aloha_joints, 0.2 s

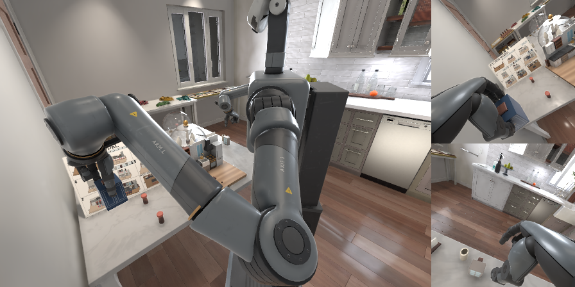R joints -48 78 28 112 -133 94 -35, 274 -578 1045, 21 -15 -97, -70 -72 -4, 33, tips 16 12 123, 27 80 125, 6 44 75, -13 40 66. L joints -6 66 29 126 87 -84 -9, 462 381 1241, 2 1 -100, -83 56 -1, 44, tips 17 -15 124, 26 -76 125, 6 -76 125, -14 -43 56. Torso joints 831. Base. Camera 114 673 1524, 19 -87 -45, -98 -19 -5
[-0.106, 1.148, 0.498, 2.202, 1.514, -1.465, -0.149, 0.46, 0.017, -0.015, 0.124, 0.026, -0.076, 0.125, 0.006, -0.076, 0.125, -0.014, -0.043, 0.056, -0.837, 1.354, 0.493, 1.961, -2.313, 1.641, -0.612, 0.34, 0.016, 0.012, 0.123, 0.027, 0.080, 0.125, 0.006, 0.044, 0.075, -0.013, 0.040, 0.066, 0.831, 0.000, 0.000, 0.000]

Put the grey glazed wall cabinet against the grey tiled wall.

[-0.105, 1.149, 0.500, 2.203, 1.516, -1.467, -0.148, 0.31, 0.019, -0.037, 0.119, 0.025, -0.065, 0.123, 0.006, -0.066, 0.122, -0.013, -0.043, 0.057, -0.741, 1.379, 0.296, 1.898, -2.346, 1.554, -0.546, 0.35, 0.017, 0.012, 0.123, 0.026, 0.081, 0.125, 0.006, 0.044, 0.074, -0.013, 0.040, 0.066, 0.830, 0.000, 0.000, 0.000]
